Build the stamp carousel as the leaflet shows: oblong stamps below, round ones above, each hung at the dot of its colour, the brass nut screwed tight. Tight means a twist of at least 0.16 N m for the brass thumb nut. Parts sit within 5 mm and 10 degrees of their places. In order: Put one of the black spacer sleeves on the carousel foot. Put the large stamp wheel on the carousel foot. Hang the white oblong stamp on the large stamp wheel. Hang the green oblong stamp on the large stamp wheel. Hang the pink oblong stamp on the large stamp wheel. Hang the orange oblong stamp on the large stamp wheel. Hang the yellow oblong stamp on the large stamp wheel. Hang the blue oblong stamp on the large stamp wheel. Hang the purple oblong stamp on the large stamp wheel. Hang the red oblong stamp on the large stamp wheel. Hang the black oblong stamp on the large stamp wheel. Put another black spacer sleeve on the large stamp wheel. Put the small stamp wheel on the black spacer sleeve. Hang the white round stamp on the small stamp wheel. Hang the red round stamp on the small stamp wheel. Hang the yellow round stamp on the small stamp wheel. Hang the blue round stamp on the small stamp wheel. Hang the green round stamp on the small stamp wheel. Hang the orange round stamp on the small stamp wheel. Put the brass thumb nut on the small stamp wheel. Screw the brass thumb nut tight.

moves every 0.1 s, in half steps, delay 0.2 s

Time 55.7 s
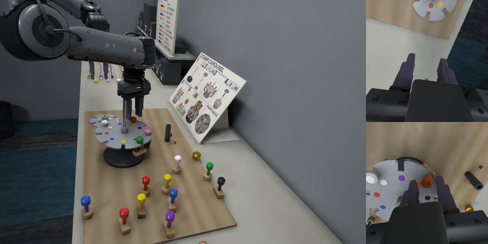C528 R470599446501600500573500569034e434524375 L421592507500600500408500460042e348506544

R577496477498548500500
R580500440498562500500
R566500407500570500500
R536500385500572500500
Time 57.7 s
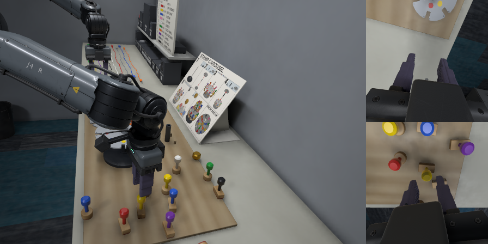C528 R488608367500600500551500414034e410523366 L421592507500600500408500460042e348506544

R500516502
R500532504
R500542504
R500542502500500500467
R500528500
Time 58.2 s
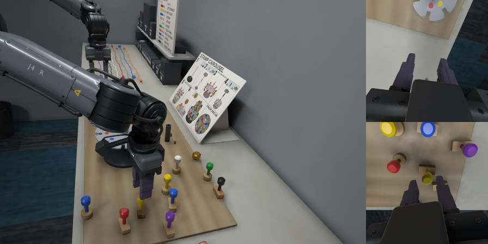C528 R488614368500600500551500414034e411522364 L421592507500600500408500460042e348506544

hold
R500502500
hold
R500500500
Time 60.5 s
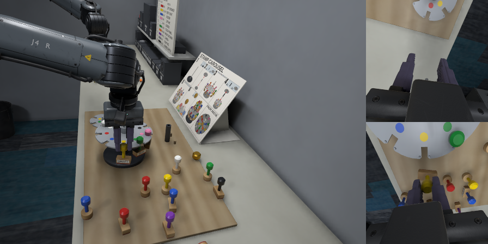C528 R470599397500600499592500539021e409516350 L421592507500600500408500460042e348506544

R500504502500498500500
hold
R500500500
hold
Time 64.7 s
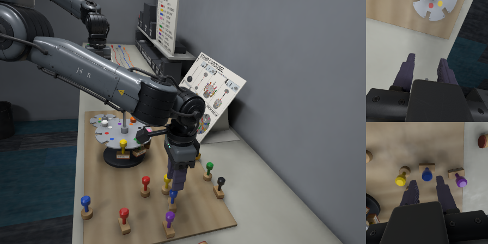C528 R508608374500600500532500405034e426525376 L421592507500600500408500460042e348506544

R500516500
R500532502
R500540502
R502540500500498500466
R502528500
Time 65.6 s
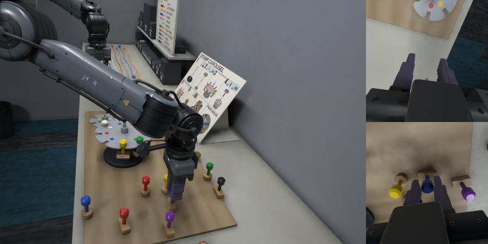C528 R509617375500600500533500406021e430524372 L421592507500600500408500460042e348506544

hold
hold
R498488500
R500470500
R500436502
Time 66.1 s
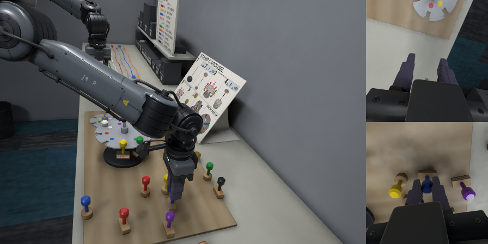C528 R508615375500600500533500406021e429524373 L421592507500600500408500460042e348506544

R498408504
R484414507500494502500
R465438515500486502500
R434468527500472500500
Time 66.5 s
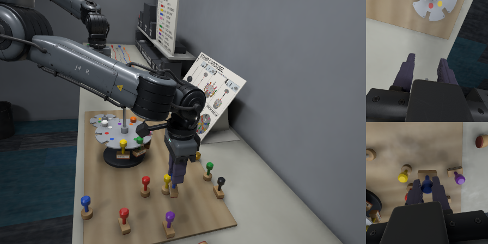C528 R506598376500600500536500407021e424526380 L421592507500600500408500460042e348506544

R407490541500462500500
R389500548500456502500
R385502550500452502500
R387502550500452500500
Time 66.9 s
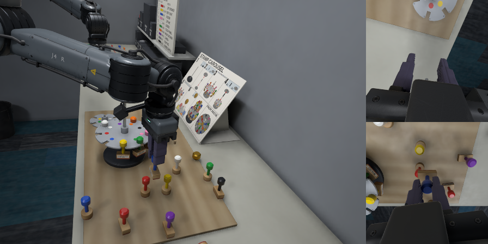C528 R485595385500600500562500421021e407526385 L421592507500600500408500460042e348506544

R387502550500452500500
R389500552502452502500
R395500552502454502500
R415502542502464500500
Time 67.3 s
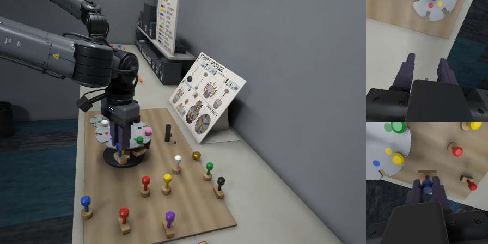C528 R461595396500600499586500449021e387517369 L421592507500600500408500460042e348506544

R440504528502476500500
R469512516502486500500
R491520509
R500520500
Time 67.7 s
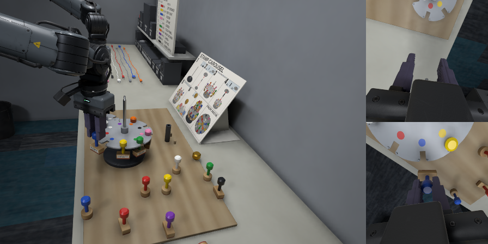C528 R449597402500600500593500464021e387509350 L421592507500600500408500460042e348506544

R500514498
R500508498
hold
hold
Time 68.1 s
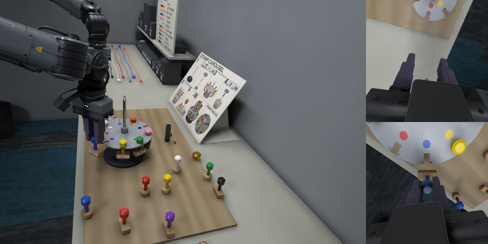C528 R450600402500600500593500463021e390509348 L421592507500600500408500460042e348506544

R500500500
hold
R502502504
R505504512500498500500
R512506521
R518510529
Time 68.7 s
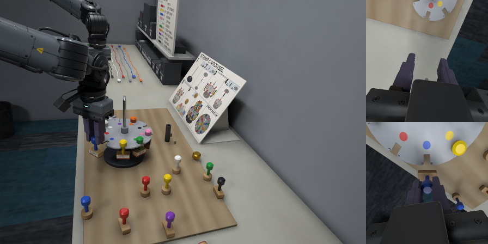C528 R450600403500600500593500464021e391509349 L421592507500600500408500460042e348506544

R518512533
R518510531
R514510521
R509512513500500500513
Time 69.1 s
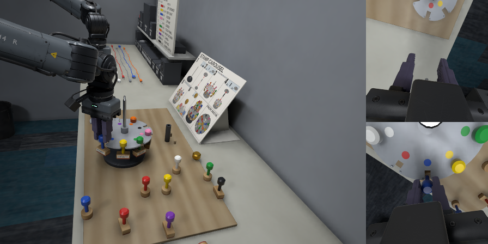C528 R454603410500600500593500464021e395514353 L421592507500600500408500460042e348506544

R502510506
R500506502
hold
hold
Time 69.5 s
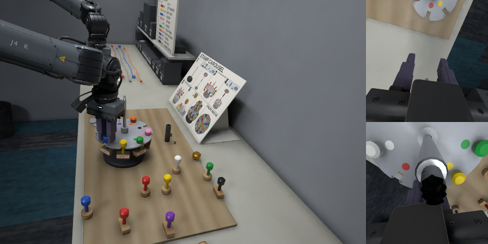C528 R455605411500600500593500464029e397515354 L421592507500600500408500460042e348506544

hold
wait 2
R500486500
R502470498500502500500
R508470493500506500500
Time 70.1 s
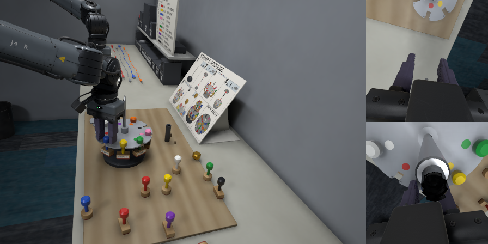C528 R455603411500600500593500464034e397515354 L421592507500600500408500460042e348506544

R517478485500516500500
R539486461500536500500
R560496438500556500500
R573500421500572500500
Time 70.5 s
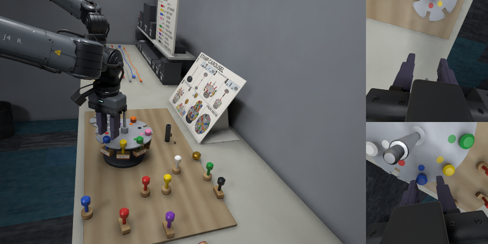C528 R461598405500600500584500446034e390516362 L421592507500600500408500460042e348506544

R584500410498582500500
R586500408498584500500
R588500408500584500500
R588500406500586500500
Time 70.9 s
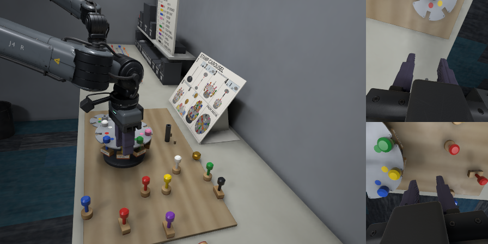C528 R477598388500600500545500411034e393522384 L421592507500600500408500460042e348506544

R588498408498586500500
R588498408496584500500
R586500410498580500500
R571508425498566500500
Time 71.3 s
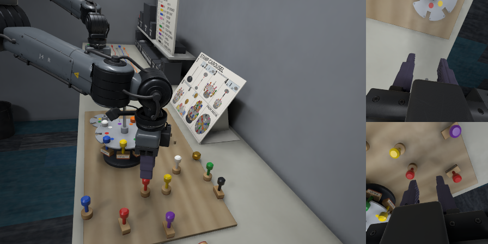C528 R497599365499600501474501403034e412527390 L421592507500600500408500460042e348506544

R552518446498548498500
R530536468498526498500
R513546487498510498500
R506532496
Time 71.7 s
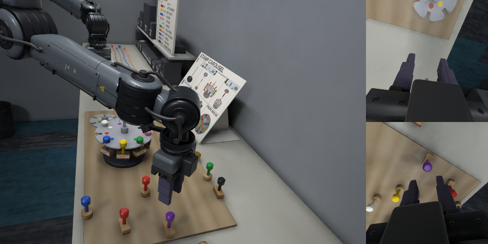C528 R506603356499600501447501415034e425527385 L421592507500600500408500460042e348506544

R502512498
R502502500
hold
hold
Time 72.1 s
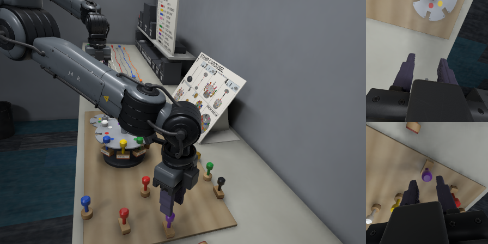C528 R507608355500600500446500416034e426526383 L421592507500600500408500460042e348506544

hold
R500516500
R500532500
R500540500
R500540500500500500467
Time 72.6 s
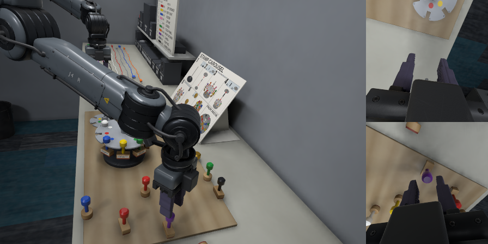C528 R507612355500600500446500416034e427526382 L421592507500600500408500460042e348506544

R500528502
hold
R500502498
hold
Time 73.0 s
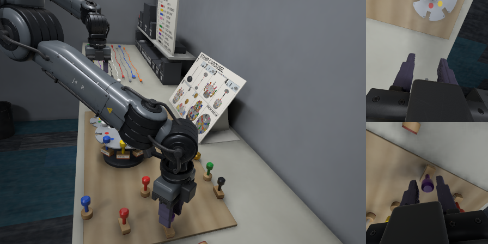C528 R507617355500600500446500416022e429526380 L421592507500600500408500460042e348506544

hold
hold
hold
R500488500
R500470500
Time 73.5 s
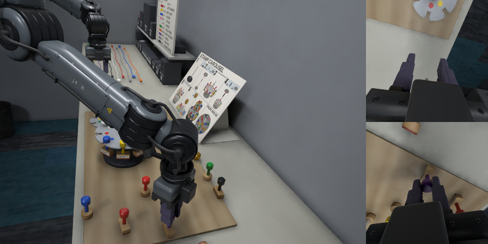C528 R507617355500600500446500416021e429526380 L421592507500600500408500460042e348506544

R500436500
R500406502
R500402502
R498416506500498502500
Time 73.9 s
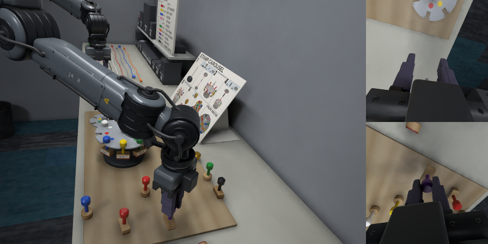C528 R507604355501600500446500416021e425526384 L421592507500600500408500460042e348506544

R498448522500492502500
R493480547500484502500
R486498581500472500500
R483500605500462500500
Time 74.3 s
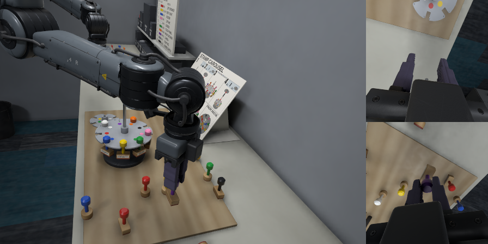C528 R506592363500600500454500411021e422527390 L421592507500600500408500460042e348506544

R480502620500456500500
R481500624500454500500
R481500624502454500500
R481500624502454500500
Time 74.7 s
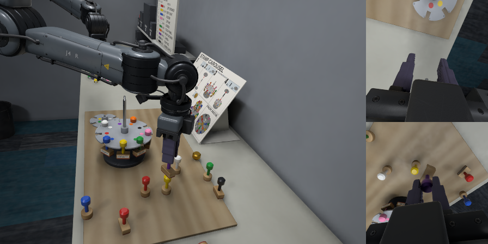C528 R501592389500600499486499401021e414527391 L421592507500600500408500460042e348506544

R481500624502454502500
R481500626502454502500
R481500626502454500500
R479500624500454500500
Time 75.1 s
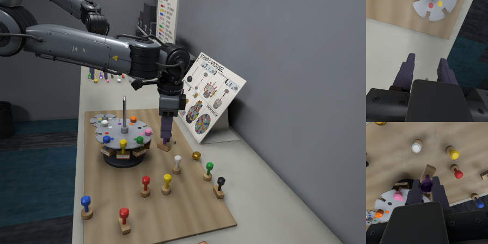C528 R498592413499600500517500401021e413527390 L421592507500600500408500460042e348506544

R474500620500456500500
R464500617502456500500
R441500606502454500500
R420500592500454502500
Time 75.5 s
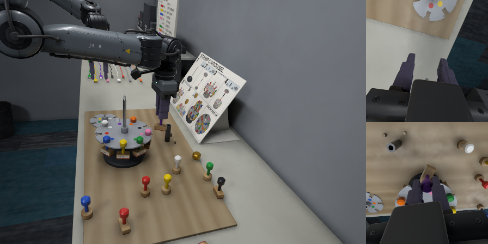C528 R490592443500600499554499416021e419527390 L421592507500600500408500460042e348506544

R400502567500454502500
R389500546502456500500
R383500516502456500500
R389500496500460502500
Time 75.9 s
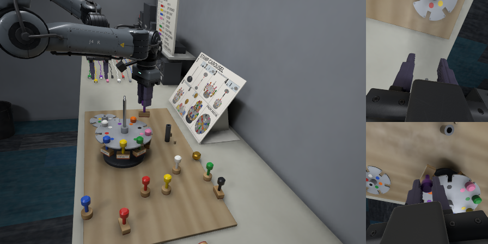C528 R470592456500600499577499436021e417527387 L421592507500600500408500460042e348506544

R417500484500470502500
R449502482500480502500
R475516488500488500500e509498483
R492530497500496500500e527500490
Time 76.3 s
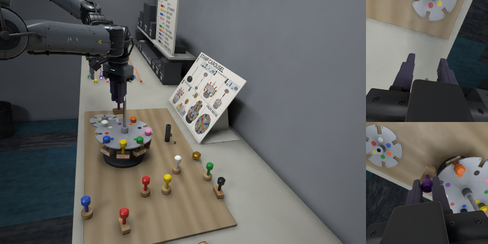C528 R450593454500600500590500457021e412525377 L421592507500600500408500460042e348506544

R504536498
R502532500
R500520500
hold
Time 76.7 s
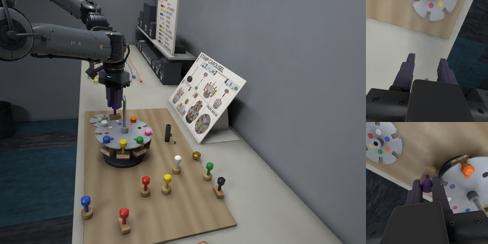C528 R450599453500600500591500458021e418525375 L421592507500600500408500460042e348506544

hold
hold
R502500494
R503502488
R509506479
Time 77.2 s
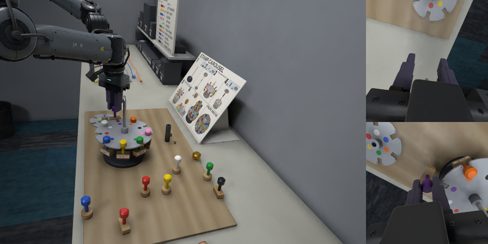C528 R451600453500600500591500458021e418525374 L421592507500600500408500460042e348506544

R514510473
R518510469
R518510469
R514510475
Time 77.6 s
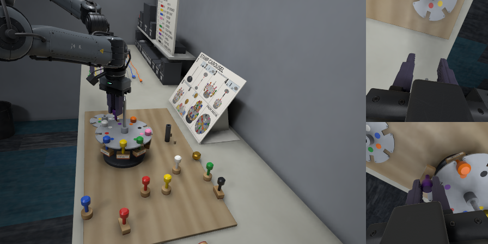C528 R454602446500600500591500458021e418524371 L421592507500600500408500460042e348506544

R509510485500500500513
R504510494
R502508498
hold
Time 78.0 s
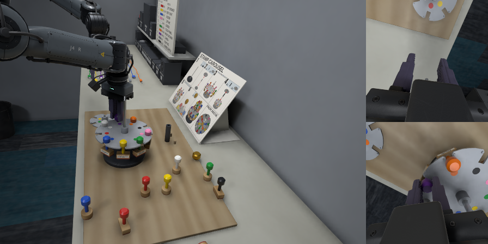C528 R455604444500600500591500458021e418524369 L421592507500600500408500460042e348506544

hold
hold
hold
hold
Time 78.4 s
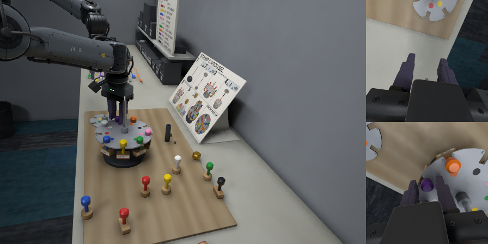C528 R455605444500600500591500458034e419524369 L421592507500600500408500460042e348506544

R500486500
R498470500
R490470501500506500500
R478478498500512500500
R454488479500526500500
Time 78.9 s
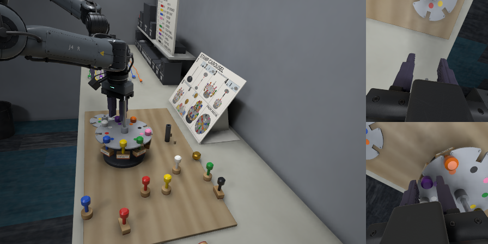C528 R455600444500600500590500457034e415524369 L421592507500600500408500460042e348506544

R436496452500542500500
R444500416500554500500
R468500392500560500500
R504500385500562500500e432454441
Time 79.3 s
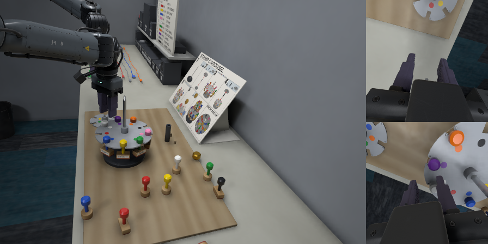C528 R443598433500600500573500432034e408518356 L421592507500600500408500460042e348506544

R534500387500562500500e417466484
R556500390500562500500e410484528
R562500389500562500500
R564502389498562500500
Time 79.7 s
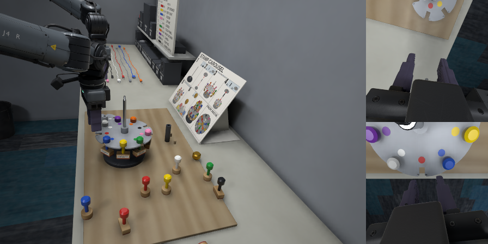C528 R449598408500600501533501406034e390511352 L421592507500600500408500460042e348506544

R564502389498564500500
R566500391498564500500
R567500393498562500500
R569500395498562500500
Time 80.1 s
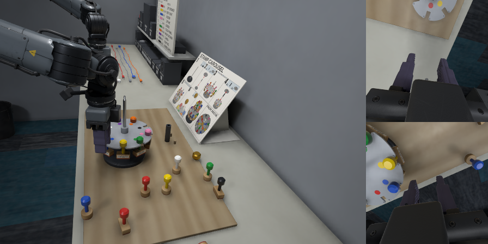C528 R461598386500600500491500400034e383517374 L421592507500600500408500460042e348506544

R565500399500560500500e583536544
R558504414500552500500e577524513
R547512430498540500500e557514488
R529532460498524500500
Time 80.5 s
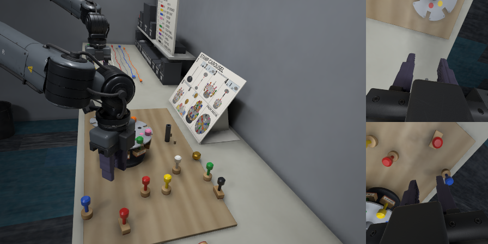C528 R476599361500600501443500418034e400524385 L421592507500600500408500460042e348506544

R515548483500510498500
R504540496500504498500
R502520502
R504506504
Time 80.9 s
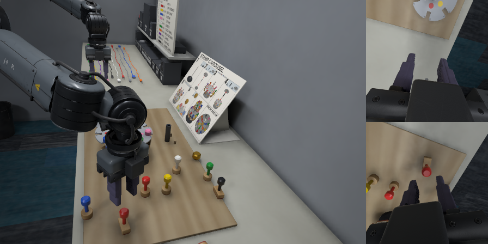C528 R479606355500600500434500425034e403524378 L421592507500600500408500460042e348506544

hold
R500500500
hold
R500502500
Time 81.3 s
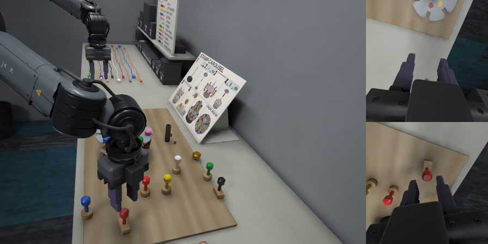C528 R480608355500600500434500425034e402524377 L421592507500600500408500460042e348506544

R500516500
R500532502
R500542502
R502542502500500500466
R500528500
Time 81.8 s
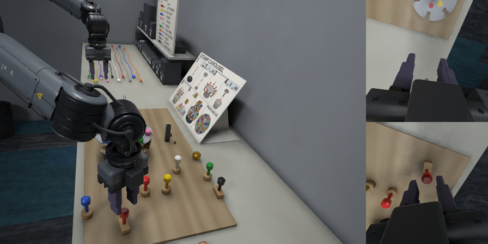C528 R480614355500600500434500425034e403523373 L421592507500600500408500460042e348506544

R500512500
hold
hold
hold
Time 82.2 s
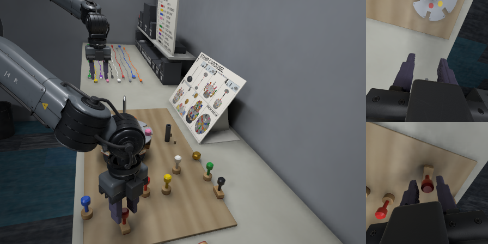C528 R480618355500600500434500425025e404523372 L421592507500600500408500460042e348506544

hold
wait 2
R500486500
R500468500500498500500
R498440504500494500500
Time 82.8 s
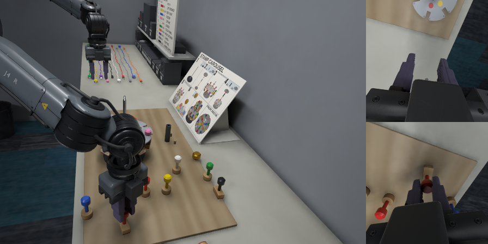C528 R480617355500600500434500425021e404523372 L421592507500600500408500460042e348506544

R495418510500488502500
R482432523500468502500
R471458538500444502500
R459480551498426502500e458484475
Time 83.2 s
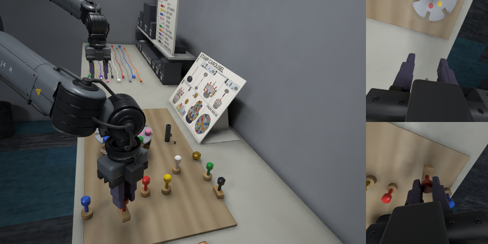C528 R479603357500600500440500420021e401524381 L421592507500600500408500460042e348506544

R456494561500414500500
R452502564502410500500
R455502565502408500500
R455502565502408502500
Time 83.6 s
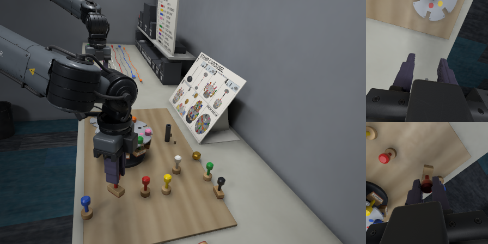C528 R469599370500600499503499400021e391519370 L421592507500600500408500460042e348506544

R453502566502408502500
R451500566502410500500
R451500566502410500500
R453500566500410500500
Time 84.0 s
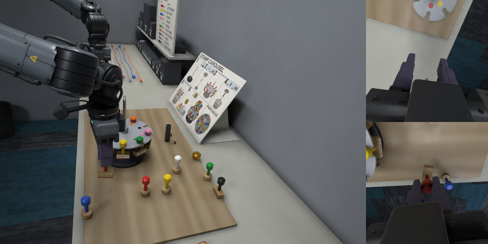C528 R460599383500600499560500420021e389511353 L421592507500600500408500460042e348506544

R455500565500410500500
R455500565502410500500
R452502564502410502500
R452500564500410502500
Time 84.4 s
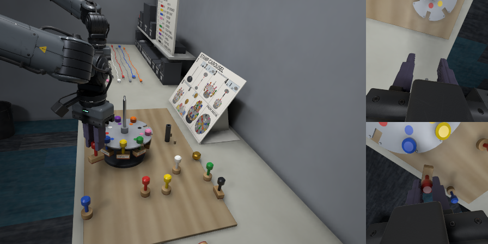C528 R448599400500600499599500486021e400505339 L421592507500600500408500460042e348506544

R454500563500412500500
R464500557502424500500
R473500546502440502500
R484502529500462502500
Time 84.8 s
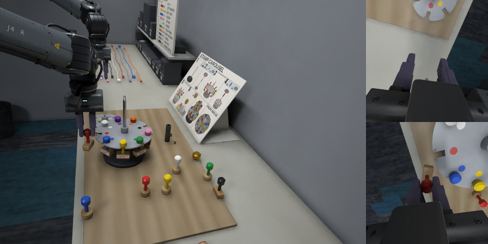C528 R439599412500600499590500543021e415507337 L421592507500600500408500460042e348506544

R493504515500482500500
hold
hold
hold
